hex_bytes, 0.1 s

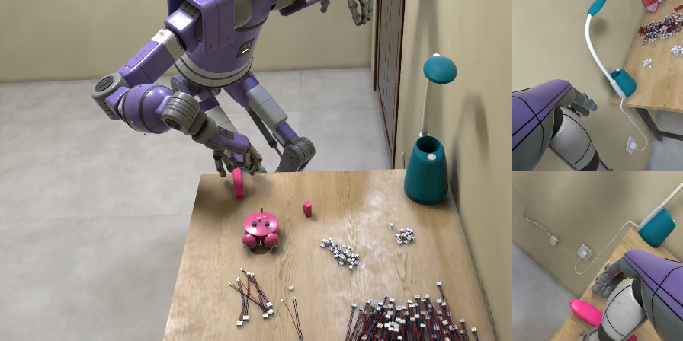R -122 888 1189, 2 100 0, 99 -2 10, 53, tips 15 13 125, 24 79 126, 6 82 125, -10 40 66. L 157 600 1408, 0 100 0, -66 0 75, 96, tips 15 12 123, 21 -106 124, 4 -106 125, -13 -107 122. Camera 913, -5 60 80, 100 9 0

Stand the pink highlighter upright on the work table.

7FF80482C80080080083C8008008008007D8801800800800800800800800800800800800800000800800800800800800800800800800800800
